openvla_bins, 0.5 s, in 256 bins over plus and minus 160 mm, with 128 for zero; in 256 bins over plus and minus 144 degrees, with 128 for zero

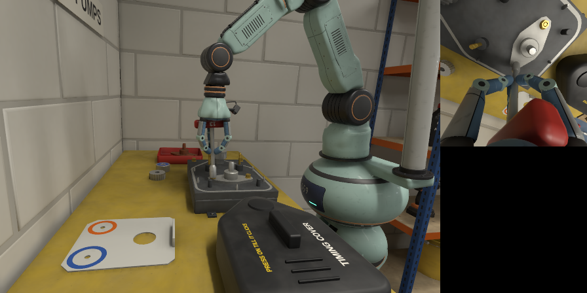R -23 9 716, -5 98 21, 23 22 -95, 5, tips 0 -9 145, 10 7 144, -11 2 144. Base. Camera 1161, 5 -98 -21

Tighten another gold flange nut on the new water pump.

132 131 128 125 184 140 11 128 129 127 128 127 128 128 128 128 128 128 128
